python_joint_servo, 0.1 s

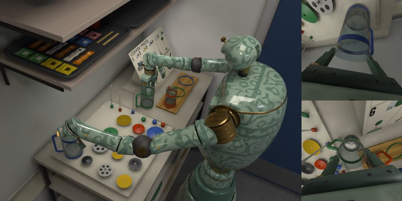R joints 64 18 -54 78 105 -134 -78, 536 -137 138, 0 0 -100, -12 -99 0, 81. L joints 63 27 -10 43 80 -87 -25, 693 383 174, 55 -38 -74, 57 82 0, 96. Torso joints 392. Base. Camera 5 1010 1165, 30 -68 -66, -89 -46 6
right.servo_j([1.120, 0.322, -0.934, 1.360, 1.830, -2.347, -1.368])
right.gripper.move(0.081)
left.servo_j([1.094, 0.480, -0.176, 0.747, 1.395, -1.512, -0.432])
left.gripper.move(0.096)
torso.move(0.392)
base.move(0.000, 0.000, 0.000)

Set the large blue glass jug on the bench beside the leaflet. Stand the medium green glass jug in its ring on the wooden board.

right.servo_j([1.145, 0.331, -0.945, 1.373, 1.874, -2.369, -1.337])
right.gripper.move(0.075)
left.servo_j([1.099, 0.486, -0.177, 0.774, 1.402, -1.539, -0.400])
left.gripper.move(0.090)
